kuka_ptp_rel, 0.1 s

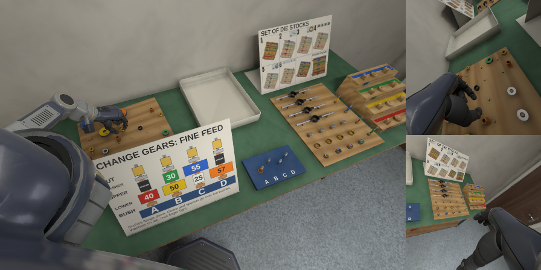R joints 78 80 -45 102 76 -100 13, 432 -400 452, 0 0 -100, 100 0 0, 96, tips 15 -12 123, 21 106 124, 4 106 125, -13 107 122, -28 104 102. L joints 94 68 -105 62 115 -49 -73, 399 529 83, 0 0 -100, -90 43 0, 9, tips 15 -30 124, 15 -64 126, 6 -43 74, -10 -40 66, -21 -39 60. Torso joints 739. Base. Head 24 56. Camera 98 29 739, 52 23 -83, 40 -92 0

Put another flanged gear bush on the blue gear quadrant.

L: PTP_REL {A1 -0.29, A2 -0.39, A3 0.56, A4 -2.22, A5 0.75, A6 -1.28, A7 -2.35}
L: GRIP(8.7)
